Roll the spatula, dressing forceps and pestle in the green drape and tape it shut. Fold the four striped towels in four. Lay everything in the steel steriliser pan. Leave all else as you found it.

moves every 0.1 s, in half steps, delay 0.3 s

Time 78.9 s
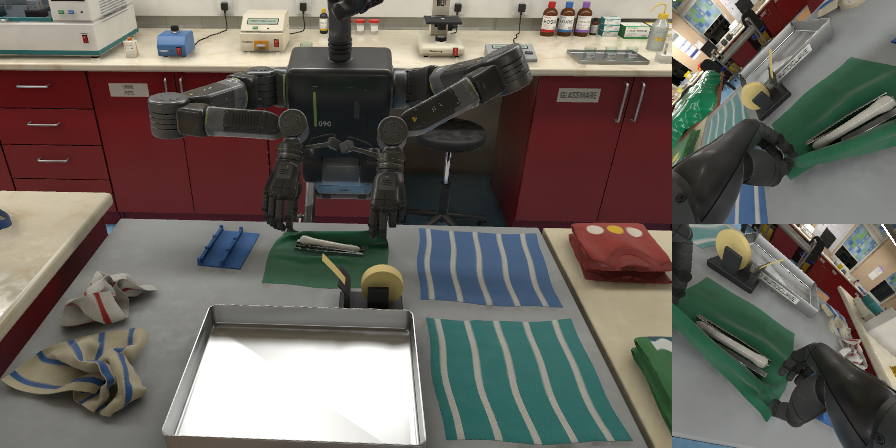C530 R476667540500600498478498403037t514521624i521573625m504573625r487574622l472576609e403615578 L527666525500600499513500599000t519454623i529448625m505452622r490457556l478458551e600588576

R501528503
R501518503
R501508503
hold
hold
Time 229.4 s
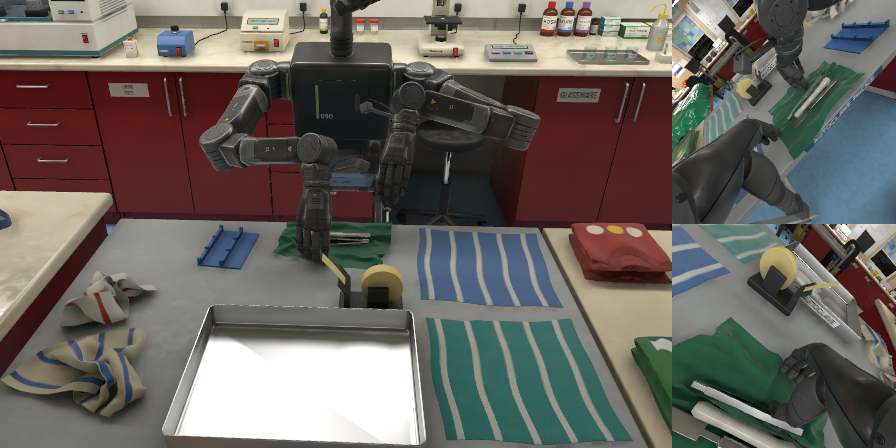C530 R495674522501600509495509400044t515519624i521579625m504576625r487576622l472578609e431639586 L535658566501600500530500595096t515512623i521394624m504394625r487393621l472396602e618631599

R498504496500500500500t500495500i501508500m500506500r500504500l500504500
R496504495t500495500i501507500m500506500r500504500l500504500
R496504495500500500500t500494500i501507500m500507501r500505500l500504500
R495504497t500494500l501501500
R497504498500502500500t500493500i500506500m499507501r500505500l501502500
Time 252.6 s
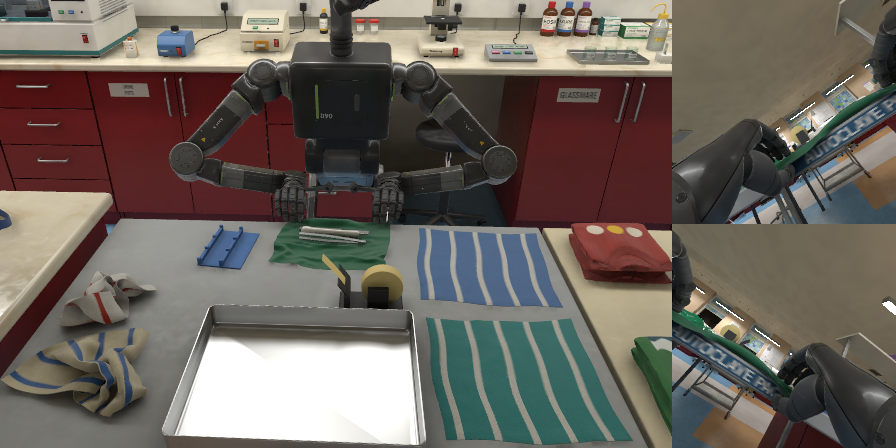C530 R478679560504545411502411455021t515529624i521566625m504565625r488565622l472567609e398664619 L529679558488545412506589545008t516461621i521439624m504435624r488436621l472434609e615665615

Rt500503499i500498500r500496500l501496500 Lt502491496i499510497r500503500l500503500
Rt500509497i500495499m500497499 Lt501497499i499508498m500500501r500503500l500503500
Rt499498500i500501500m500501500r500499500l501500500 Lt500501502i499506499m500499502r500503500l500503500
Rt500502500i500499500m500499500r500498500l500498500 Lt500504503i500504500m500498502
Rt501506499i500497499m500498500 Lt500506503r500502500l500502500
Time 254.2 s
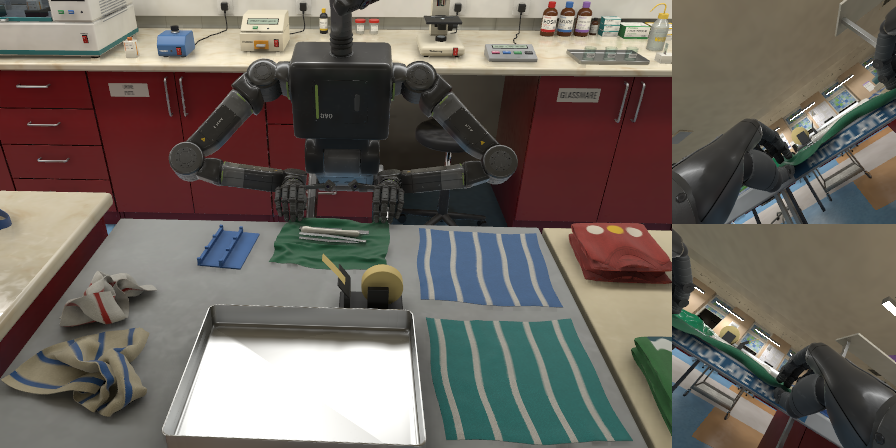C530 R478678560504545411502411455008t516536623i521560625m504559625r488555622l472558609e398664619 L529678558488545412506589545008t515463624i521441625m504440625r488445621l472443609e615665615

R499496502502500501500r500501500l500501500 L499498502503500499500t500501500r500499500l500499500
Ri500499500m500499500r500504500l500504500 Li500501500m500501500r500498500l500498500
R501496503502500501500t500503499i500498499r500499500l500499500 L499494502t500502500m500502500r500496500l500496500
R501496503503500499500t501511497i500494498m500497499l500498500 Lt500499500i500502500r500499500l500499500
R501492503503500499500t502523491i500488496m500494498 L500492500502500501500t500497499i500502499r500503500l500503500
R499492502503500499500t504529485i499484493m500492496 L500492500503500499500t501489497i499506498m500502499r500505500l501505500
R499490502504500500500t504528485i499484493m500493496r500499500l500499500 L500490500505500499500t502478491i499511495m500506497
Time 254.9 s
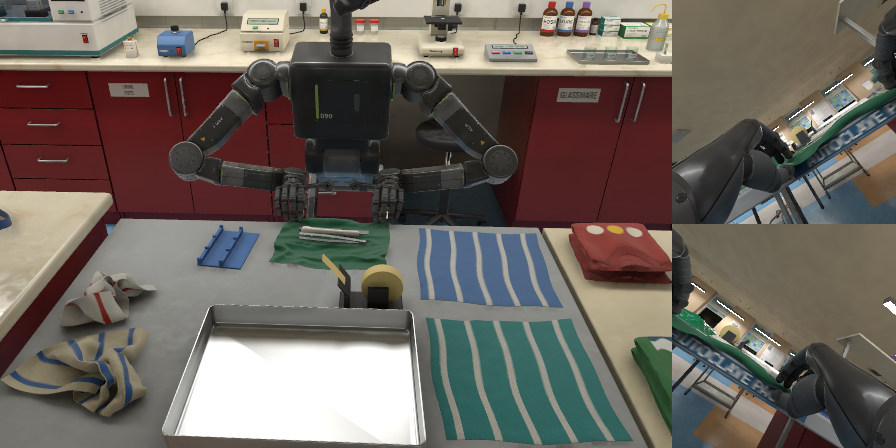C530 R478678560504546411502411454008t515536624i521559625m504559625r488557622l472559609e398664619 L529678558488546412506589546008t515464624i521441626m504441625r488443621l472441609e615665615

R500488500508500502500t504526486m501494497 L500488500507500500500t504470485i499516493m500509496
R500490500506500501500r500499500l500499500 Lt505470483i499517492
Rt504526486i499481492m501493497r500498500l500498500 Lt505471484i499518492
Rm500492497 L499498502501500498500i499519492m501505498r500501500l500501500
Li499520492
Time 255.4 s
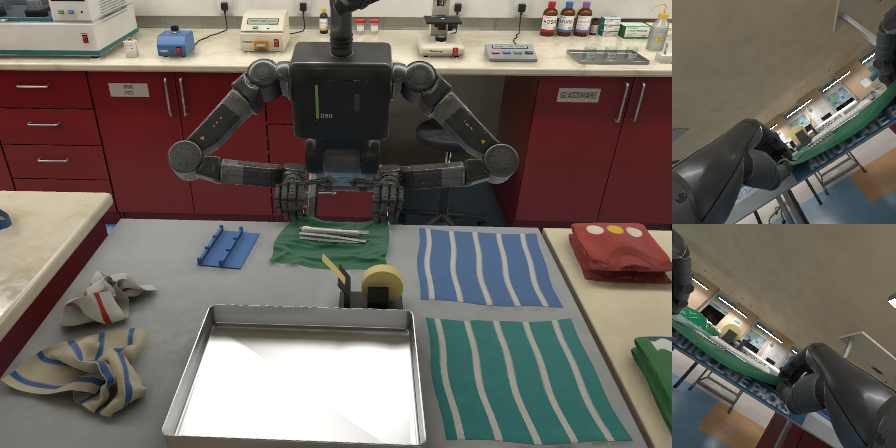C530 R478676561504549413502413451000t515546621i521557625m504555623r488554622l472556609e397663618 L529676558488550414506587549000t515456622i521444625m504447623r488447621l473445609e615664614

Ri492486494m500490496r500498500l501498500 Lt505474485m501506497r500501500l500501500
Rt504522487 L501498503i498521491r500501500l500501500
Ri493486494 Lt505473485m500507497
Ri495483492l500499500 Lr500501500l500501500
Rt506522487m503489495r500499500 Li490516493r500501500l500501500
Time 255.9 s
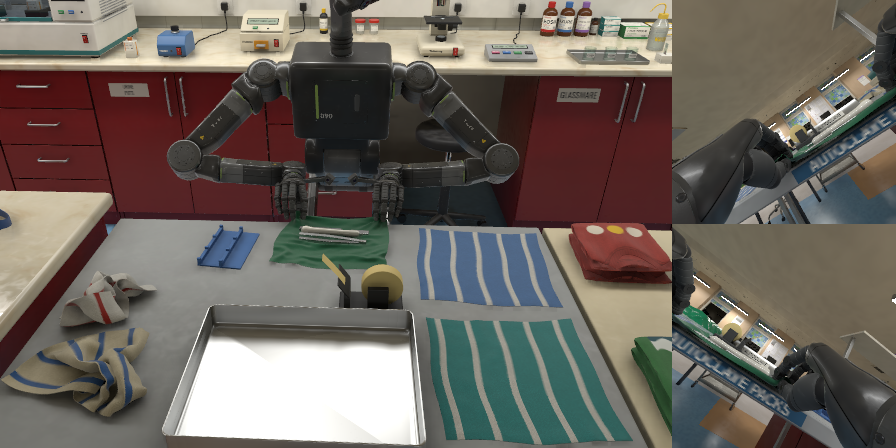C530 R478676561504550414502414450000t515550620i527552624m503556624r488552622l472554609e397663618 L529676558489551415507586550000t515453621i522443626m504446624r488448621l473446609e615664614

hold
Ri492486494m502488495 Lt504483489i492518492m501506497
Li497522490r500501500
Ri493485493
Rt505522487i495482492
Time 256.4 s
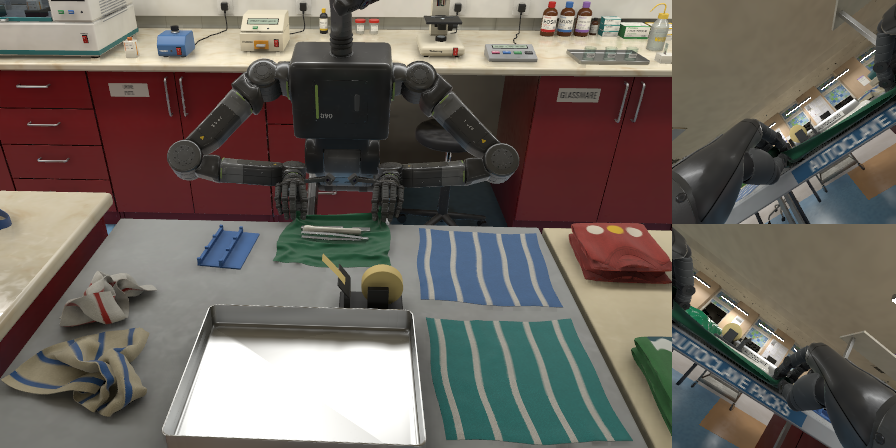C530 R478676561504550414502414450000t516551620i528552624m504557625r488550622l473552609e397663618 L529676558489551414507586550000t513443617i523443626m503447623r488449621l473448609e615664614

Rl500499500 Lm502508497
Ri493484492m500486493
Ri496481491r500499500
hold
hold
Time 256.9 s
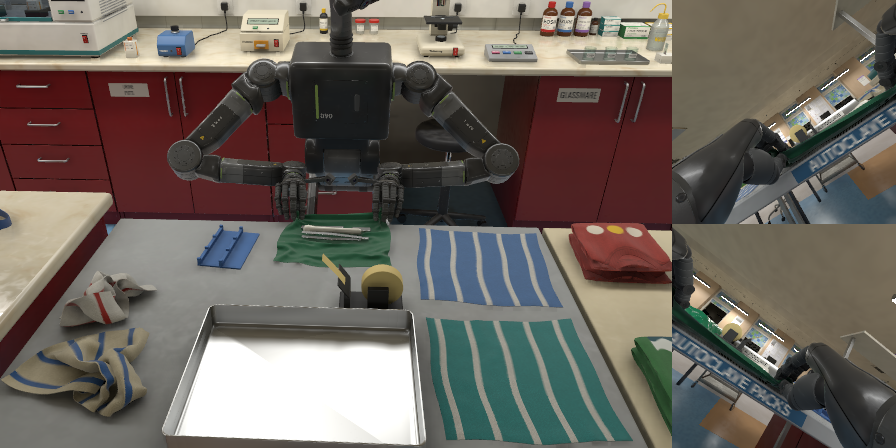C530 R478676561504550414502414450000t513552619i523554625m504559627r488550622l472552609e397663618 L529676558489551415507586550000t513443617i522443626m502446624r488450621l473448609e615664614

Rm501484492
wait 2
Ri494484492
hold
R499494502503500499500 L502494501502500501500
R500492500506500501500i492487493 L501490498504500500500
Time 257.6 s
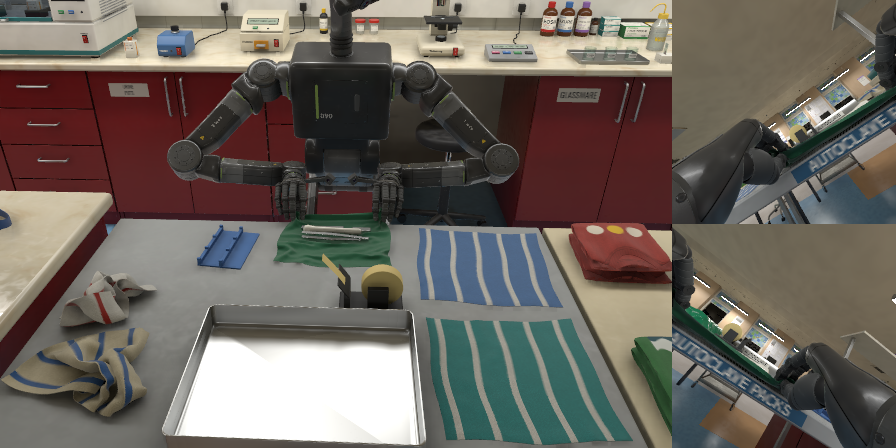C530 R478676561504550414502414450000t513553619i525552625m503559627r488549622l472551609e397663618 L529676558489551415507586550000t513443617i522443626m502446624r488450621l473448609e615664614

R499486497509502501500 L500486496510500499500l500501500
R499482495513502501500e499484486 L500482496513500498500i498524490
R500478493518500501500e498478483 L500478493517500498500t507484490
R500476493521500500500e499476481 L501474491520500498500m503509494r500501500
R500476493523500500500 L500476488523500497500
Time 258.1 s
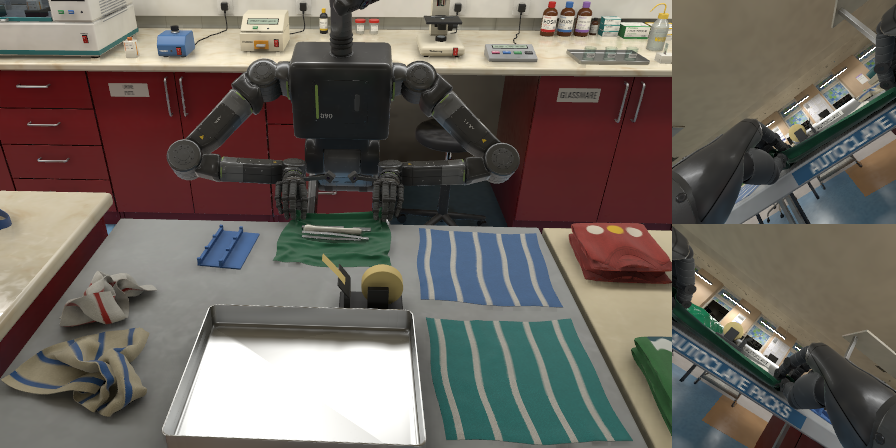C530 R479674560503554416502416446000t515555618i527550624m503558627r488549622l472551609e397661617 L529674558489555417507584554000t512443617i521442626m502446626r488450621l472448609e616662613

R501478491523500500500 L500478488523500497500
R500480488522500501500 L498480487523500497500m501510495
R500482488524500502500 L498480487523500497500e496470475
R500482488524500502500 L500482488523500497500e496468475
R498484487523500500500 L500484488523500497500m502510494
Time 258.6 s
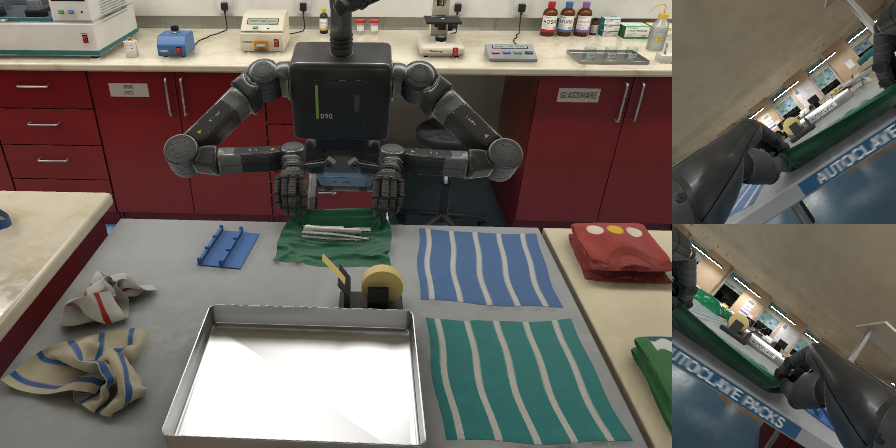C530 R479670558503567426502426433000t515555618i527550624m503558627r488549622l472551609e397657613 L529671555490567427509574567000t514443617i523442627m503445625r488451621l472449609e616658609

R499486486523500500500 L499488486523500497500i497525489
R497486485522500501500 L499488486524500495500
R497488485522500501500 L500488484525500496500
R497490485522500501500 L499488486524500498500
R500492484523500500500e506472482 L500490484523500497500
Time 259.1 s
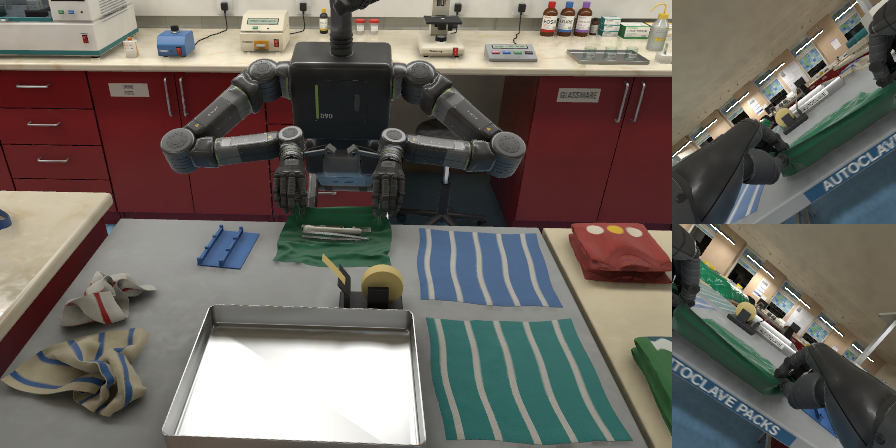C530 R479667555502581441503441419000t515555618i527550624m503558627r488549622l472551609e398651609 L529668552492580441510560580000t513443617i523441627m502446626r488451621l472449609e614652603

R500492484523500500500 L500490484523500497500
R498490483523500500500 L500492484523500497500
R497492485524500502500 L498492483523500497500
R498492483522500501500 L498492483523500497500
R498492483522500501500 L498492483523500497500
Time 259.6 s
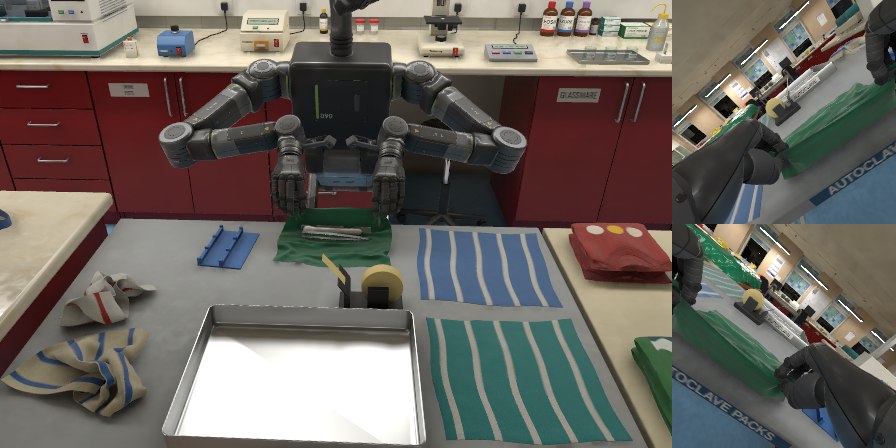C530 R478666551502591458503458409000t515555618i527550624m503558627r488549622l472551609e399645605 L529666549494591459512542590000t513443617i522441627m502446626r488451621l472449609e612647599

R498494483523500500500 L498494483523500497500
R500494484523500500500 L500496484523500497500e488478481
R498496483523500500500 L501496482523500497500
R498496483522500501500 L501496482523500497500t506484490
R498496483522500501500 L498496483523500497500
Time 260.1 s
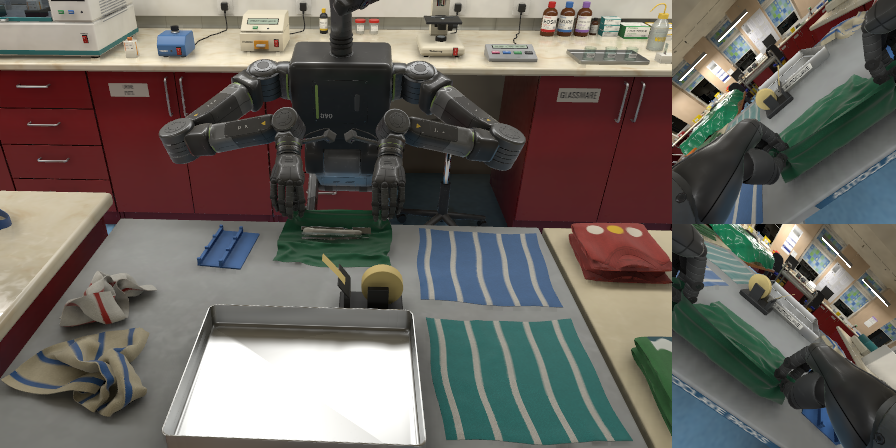C530 R478665548501597477504477403000t515555618i527550624m503558626r488549622l472551609e401641601 L528665545497597478513523596000t513442617i522441627m502445626r488451621l472449609e609642594

R498496483522500501500 L498496483523500497500
R497498485524500502500 L498498483523500497500
R500498484522500501500 L500498484523498497500
R498500483523500500500e520484486 L500498484523500497500
R498500483523500500500 L500498484523500497500
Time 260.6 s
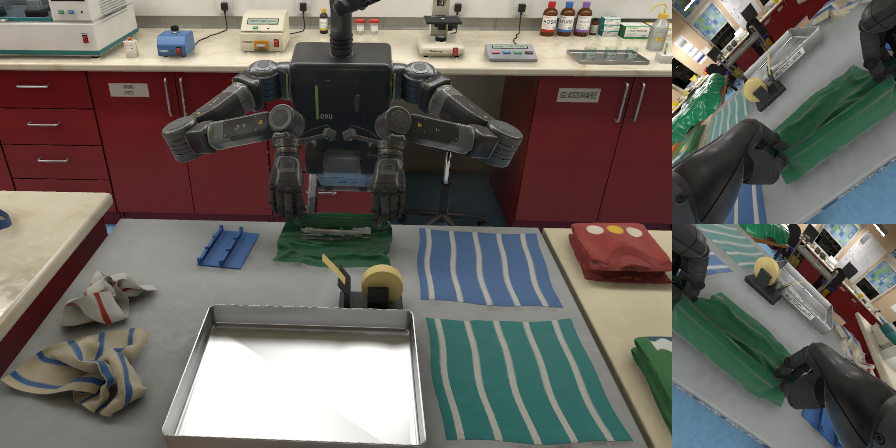C530 R478665544500600497504497400000t515555618i527550624m503558626r488549622l472551609e405638597 L528665541499600497514503599000t513442617i522441627m502445626r488451621l472449609e605638590

R497498485521500500500 L499498486520500498500
R500500488518500501500 L500500488516500496500
R498500492513500501500 L499500490513500498500
R499498495509500501500 L500500493510500499500
R498498499
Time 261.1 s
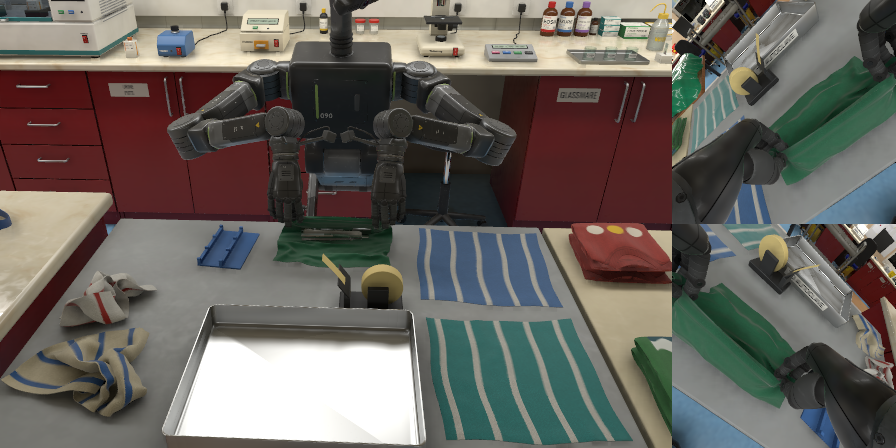C530 R478665540499599517504517402000t515555618i527550624m503558626r488549622l472551609e410634593 L528665538501599517513483598000t513442617i522441627m502445626r488451621l472449609e600636586

hold
hold
hold
hold
hold
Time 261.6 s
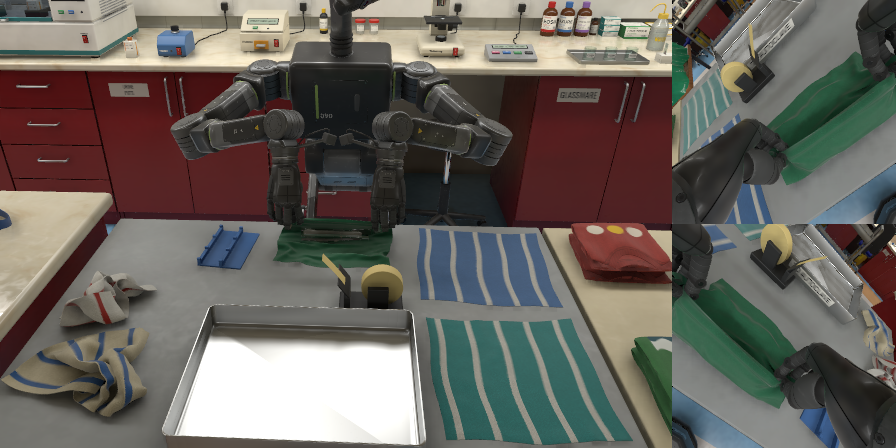C530 R478666539499597524504524403000t515555618i527550624m503558626r488549622l472551609e412634592 L528666536503597524514476596000t513442617i522441627m502445626r488451621l472449609e597635585

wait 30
R499498497504500500500 L500498500503500499500
R499498495507500500500 L500498496508498498500
R501498491512500500500 L500498493511498497500
R500500488513500501500 L499498490514500496500
R499500486518500501500 L500500488518500497500
R500500484522500501500 L499500486523500497500
R500502484525500501500 L499500486523500497500
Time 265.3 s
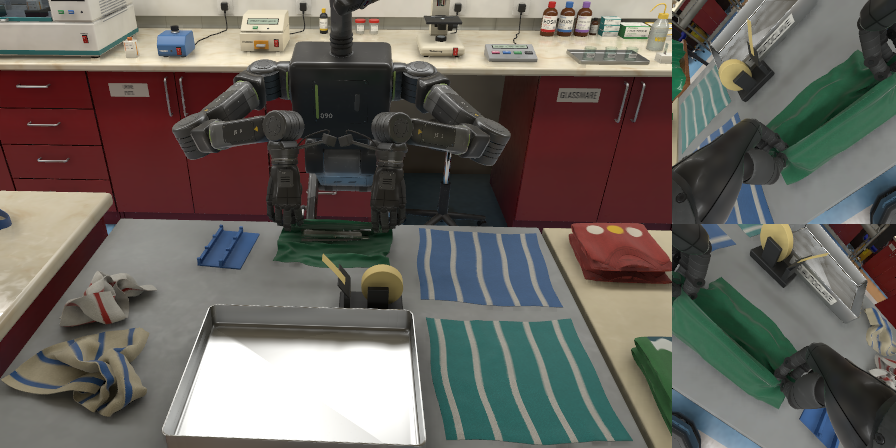C530 R478666538499596528504528404000t515555618i527550624m503558626r488549622l472551609e414633591 L528666535503596528512472595000t513442617i522441627m502445626r488451621l472449609e595634584

R500502484525500501500 L498500487523500497500
R498502487523500500500 L498502487524500495500
R500504488522500501500 L499504490524500495500
R500506488522500501500 L499504490524500495500
R500506488522500501500 L499506490523500497500
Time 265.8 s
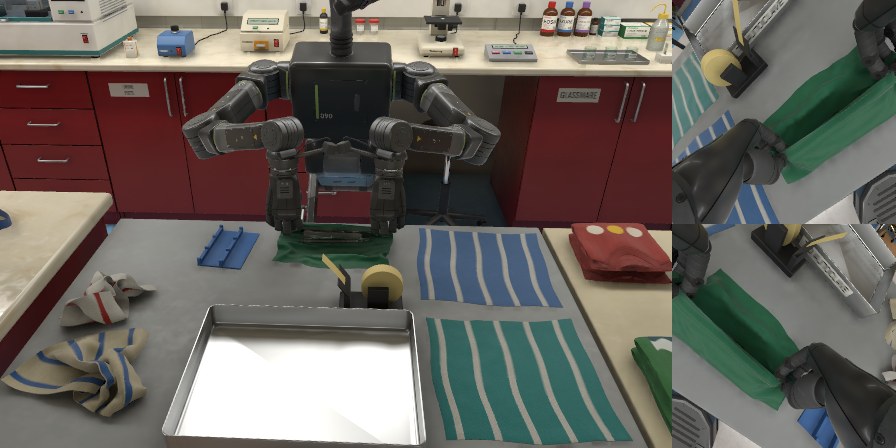C530 R478666534498589546503546411000t515555618i527550624m503558626r488549622l472551609e422631587 L528666532506589545512455588000t513442617i522441627m502445626r488451621l472449609e588632580

R499504490521500500500 L501506491520500498500
R499504495518500501500 L500504493517500498500
R499502497513500501500 L499502497513500498500
R498500499509500501500 L500500500508500498500
hold
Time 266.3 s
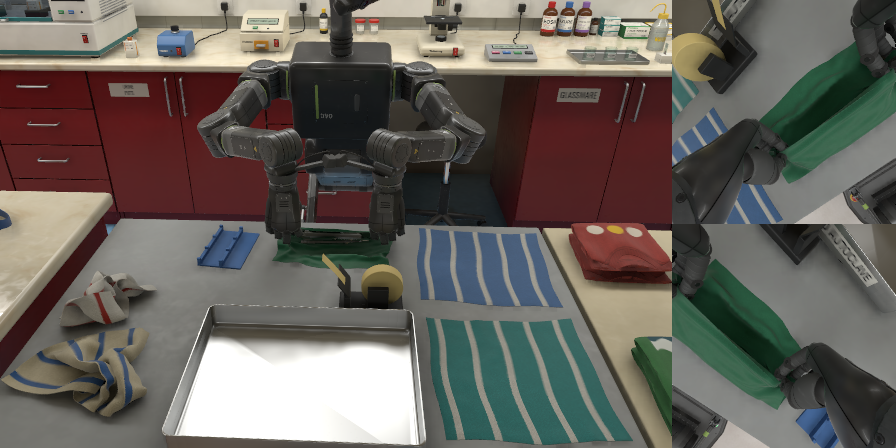C530 R478668531498578563503563422000t515555618i527550624m503558626r488549622l472551609e433628583 L527668530508578562510438577000t513442616i522440627m502445626r488451621l472449609e577630577

L501498503503500499500
hold
hold
hold
hold
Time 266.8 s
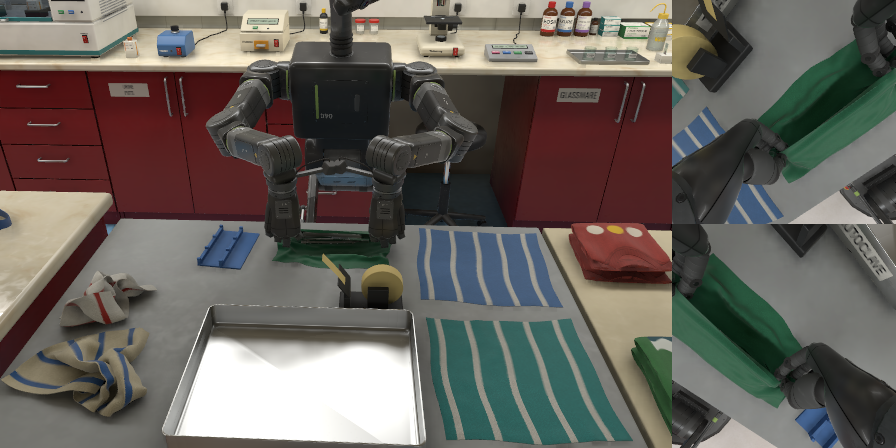C530 R478668531498573568503568427000t515555618i527550624m503558626r488549622l472551609e437627582 L527668529509573567509432573000t513442616i522440627m502445626r488451621l472449609e573629576

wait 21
Rt504516491i493489495m502487494r500501500 Lt506487493i497524490m502509495r500499500
Rt502503498i493495497m502492496r500504500l500504500 L500498500t504500501i498516494m501505497r499496500l500497500
Rt501487504i495502500m501497498r500507500l500506500 Lt502515506i497505497m501499499r500493500l500495500
Rt502481506i497505501m501499498r500507500 Lt501521507i495499499m501497500r500493500l501494500
R499498502t504479507i498506501r500505500l500505500 Lt502525508l500494500
Rt506481506i498505501m501497498 Lt503529509i496500499m502498500
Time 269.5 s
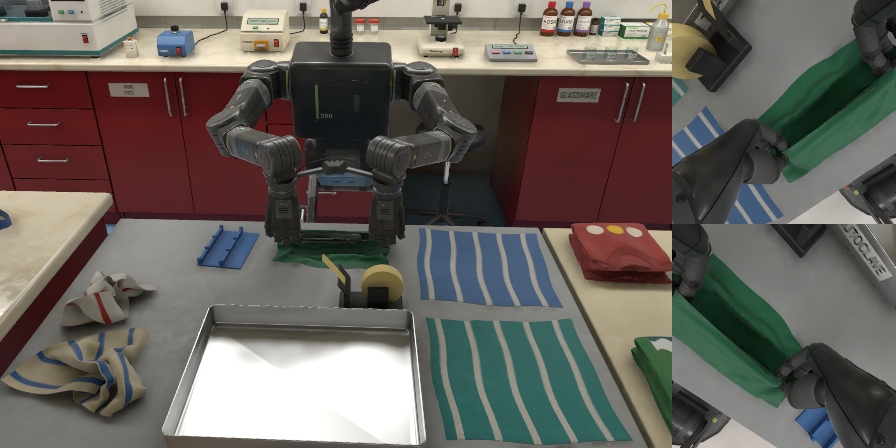C530 R478668531498573568503568427000t512555618i523552624m503559627r488551622l472553609e437627582 L527668529509573568509432572000t513442617i525444626m502445626r487449621l472447609e572628576

Rt502491502i499504501m500502500r500504500l500505500 Lt504536510i496497499m502494500r500496500l500495500
Rt500498500i500502500 Lt505541510m502493500l500497500
Rt499502499 L499496502t506546511i496496500m502493501
Rm500501500 Lt507550511i495495500m503493501
R501496503t499499500i500503500m500503500r500503500l500503500 Lt505533504i497495500m502494501r500497500l500497500
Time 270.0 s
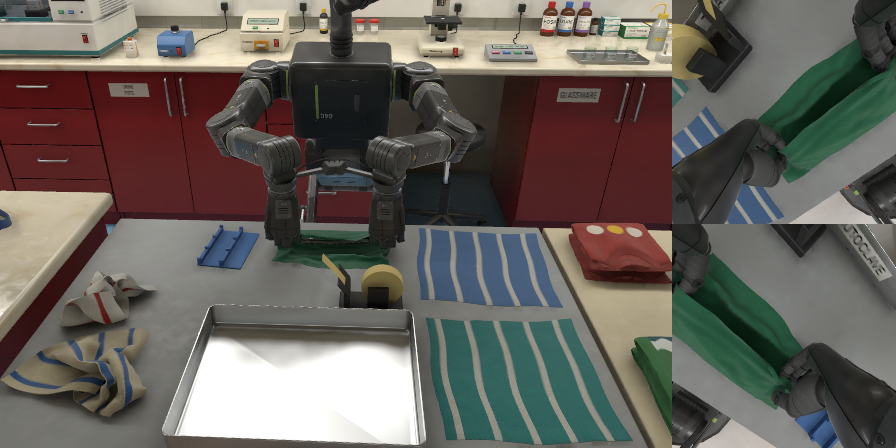C530 R477668531498573568503568427011t516532625i520559626m504557625r488558622l472560609e437627582 L527668529509573568509432572000t513444615i523443625m503444624r488442621l473440609e572628576

Lt498493499i501498500m500499500
Lt496481499i503499501m499501500
R499498502t500499500 Lt497481499
Li501501500m499501500
Lt499496499
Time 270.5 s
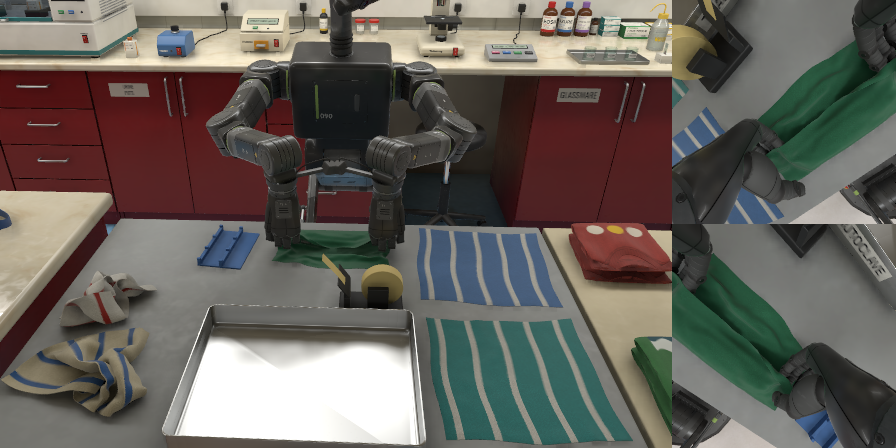C530 R478668531498573568503568427014t515532625i521562625m504561625r488563622l472564609e438627582 L527668529509573568509432572037t518488626i519437625m505435625r488438621l473436609e572628576

Rt500497500i500503500m500503500r500502500l500503500 L501496503t499501499i500498500m500498500r500497500l500497500
R499496502 L501496503497500501500
R500494500497500501500t500495500i500504500m500505500r500504500l500504500 L500494500t500504500i500495500m500496500r500496500l500496500
Rl500503500 L500494500497500501500l500497500
R500494500497500501500t500496500i500504500m500504500r500505500l500504500 L500494500497500501500t500505500i500496500m500495500r500496500l500496500
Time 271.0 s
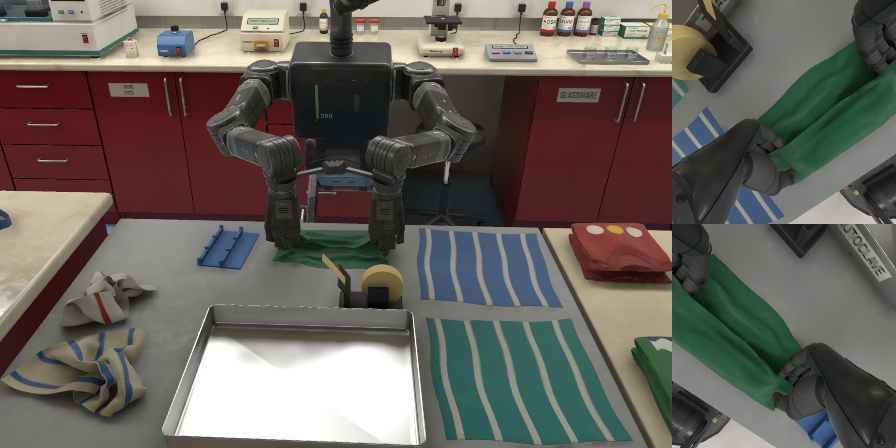C530 R478668530498573568503568427017t515531625i521563625m504563625r488564622l472566609e438627582 L527668529509573568509432572018t515470625i521437625m504437625r488436621l473434609e572628576

R499496502497500501500t500497500m500503500 L500496500497500501500i500497500
R500494500t500496500i500504500m500504500r500504500l500504500 L500496500497500501500t500504500i500496500m500496500r500496500l500496500
R500496500497498501500t500496500i500504500m500504500r500503500l500504500 L499494502497500501500t500503500i500496500m500497500r500496500l500496500
R500494500496498500500t500496500i500504500m500504500r500503500l500504500 L499492502496500500500t500504500i500496500m500497500r500496500l500496500
R499492502494500499500m500502500 L500492500493500500500i500498500
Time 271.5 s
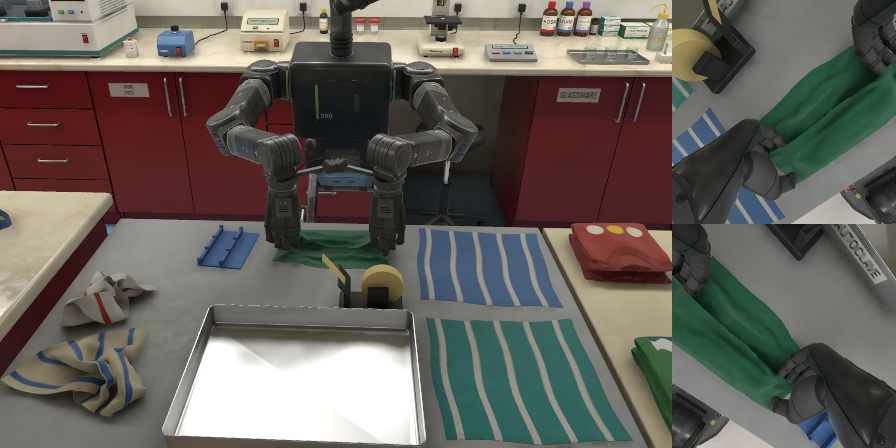C530 R478667530497574567502567426029t515525625i521569625m504569625r488570622l472571609e438626582 L527667528509575566510433574030t515476624i521431625m504431625r488430621l472429609e573628576

R497488501491500499500t500496500i500503500m500503500r500504500l500503500 L500490500490500501500t500504500i500497500m500497500r500497500l500497500
R498486499489500498500t500497500r500503500 L500486500489500503500m500497500
R500482500485500498500t500496500i500504500m500504500r500505500l500504500 L500480500485500503500t501504500i500496500m500495500r500496500l500496500
R500478500480500498500t500497500 L500478500482500503500i500497500
R498476503477500500500t500496500i500504500m500504500r500503500l501504500 L499476502477500503500t500504500i500496500m500497500r500496500l500496500
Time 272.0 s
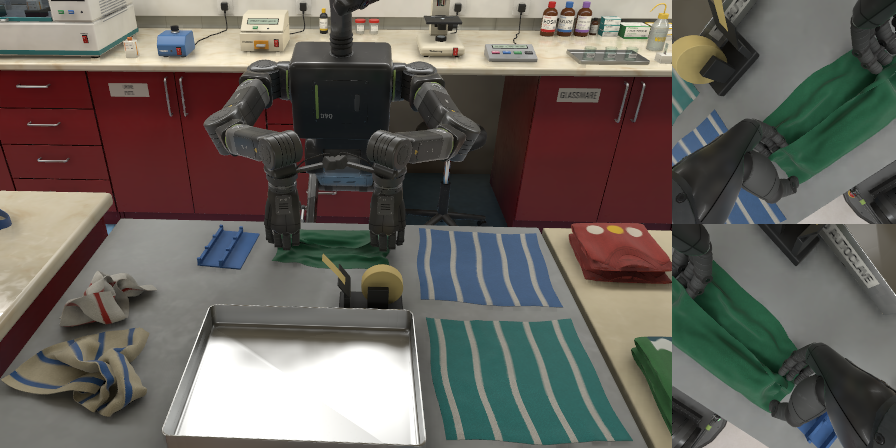C530 R478666529497577564503564423039t515520625i521574625m504574625r488574622l472577609e436626583 L527666528508578562510437577040t514480624i521426625m504426625r488425621l472423609e575628576

R500474504475500499500e462496510 L500476504476500502500i500498500m500498500e535496507
R500474507473500498500t500497500i500502500m500502500r500502500l500502500 L500474507473500503500t500503500i500498500m500498500r500498500l500498500
R500474507473500498500l500501500 L500474507473500503500
R499476509473500498500t501498500i500502500m500502500r500502500l500502500 L500474507474500506500t500502500i500498500m500498500r500498500l500498500
R499476509473500498500 L499476509474500506500
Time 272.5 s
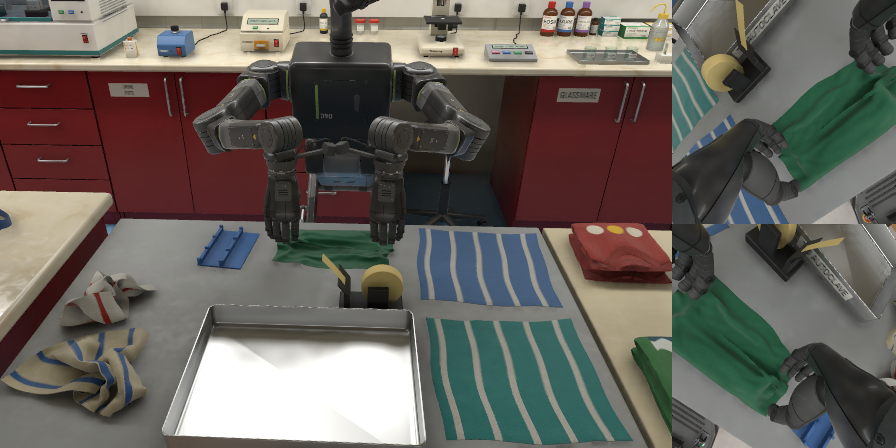C530 R478662528497587550504550413050t514514625i521579625m504580625r488580622l473582609e428626584 L527662527507587549511451586050t515486624i521421625m504421625r488420621l472418609e582628578

R499476509473500498500t500498500i500502500m500502500r500502500l500502500 L501476510472500505500t500502500i500498500m500498500r500498500l500498500
R500476512473500498500 L500476512473500503500
R500480512473500498500t500498500i500502500m500501500r500502500l500501500 L500478512475500504500t500502500i500498500m500498500r500498500l501499500
R500482512478500499500 L500482512477500503500t500501500
R499484509482500499500m500501500l500501500 L501486510483500502500t500501500l500499500
